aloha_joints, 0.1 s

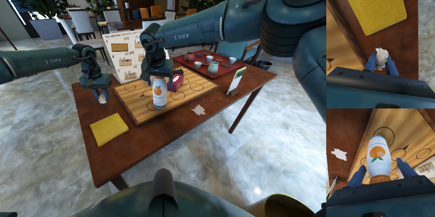R joints 118 -3 -125 65 -67 67 -109, 583 16 892, 33 -7 -94, 20 98 0, 87. L joints 102 39 -110 71 -77 81 -148, 567 286 818, 0 0 -100, -6 100 0, 27. Torso joints 245. Base. Head 0 43. Camera 112 0 1178, 73 0 -68, 0 -100 0
[1.784, 0.689, -1.926, 1.239, -1.345, 1.420, -2.582, 0.24, 2.067, -0.060, -2.177, 1.134, -1.167, 1.164, -1.898, 0.79, 0.245, 0.000, 0.000, 0.000, 0.002, 0.749]

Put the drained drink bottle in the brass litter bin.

[1.784, 0.689, -1.926, 1.239, -1.345, 1.420, -2.582, 0.21, 2.067, -0.060, -2.177, 1.133, -1.166, 1.164, -1.898, 0.54, 0.245, 0.000, 0.000, 0.000, -0.001, 0.747]
